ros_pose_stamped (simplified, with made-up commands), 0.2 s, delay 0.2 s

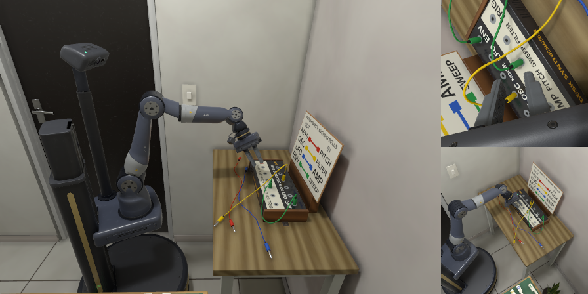R 564 -244 163, 28 -54 -79, -56 57 -59, 26. Base. Camera 19 -983 696, 39 80 -46, 90 -43 3
pose: {position: {x: 0.5639, y: -0.2439, z: 0.1628}, orientation: {x: -0.331, y: 0.887, z: -0.321, w: 0.037}}
gripper: {position: 0.0265}
base: {forward: 0.0000, left: 0.0000, turn_left: 0.000}

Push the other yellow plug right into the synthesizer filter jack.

pose: {position: {x: 0.5186, y: -0.2513, z: 0.1701}, orientation: {x: -0.003, y: 0.964, z: -0.258, w: 0.070}}
